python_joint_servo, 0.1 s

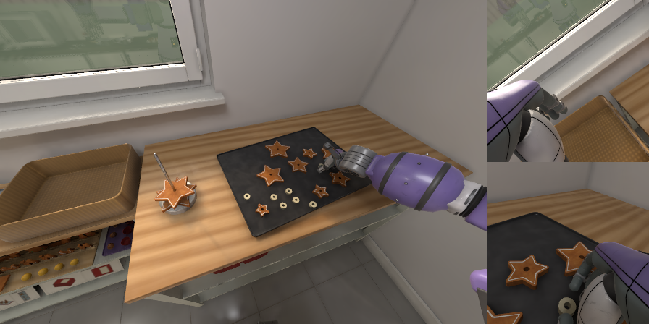R joints 57 66 -59 97 25 -53 109, 542 -384 14, 32 25 -91, 62 -79 0, 19, tips 16 23 106, 17 70 108, 6 44 74, -10 40 66. L joints 91 87 -41 105 80 -86 26, 441 447 345, 0 -1 -100, -99 -17 0, 96, tips 15 12 123, 21 -106 124, 4 -106 125, -13 -107 122. Torso joints 478. Base. Camera 142 -10 508, 68 -9 -73, -13 -99 0
right.servo_j([0.991, 1.146, -1.028, 1.694, 0.436, -0.926, 1.901])
right.gripper.move(0.019)
right.move_thumb(0.016, 0.023, 0.106)
right.move_index(0.017, 0.070, 0.108)
right.move_middle(0.006, 0.044, 0.074)
right.move_ring(-0.010, 0.040, 0.066)
left.servo_j([1.585, 1.511, -0.712, 1.834, 1.397, -1.503, 0.453])
left.gripper.move(0.096)
left.move_thumb(0.015, 0.012, 0.123)
left.move_index(0.021, -0.106, 0.124)
left.move_middle(0.004, -0.106, 0.125)
left.move_ring(-0.013, -0.107, 0.122)
torso.move(0.478)
base.move(0.000, 0.000, 0.000)

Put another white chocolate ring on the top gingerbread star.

right.servo_j([0.974, 1.116, -1.030, 1.656, 0.403, -0.906, 1.914])
right.gripper.move(0.016)
right.move_thumb(0.017, 0.026, 0.107)
right.move_index(0.017, 0.066, 0.108)
right.move_middle(0.005, 0.044, 0.074)
left.servo_j([1.585, 1.510, -0.712, 1.833, 1.397, -1.503, 0.452])
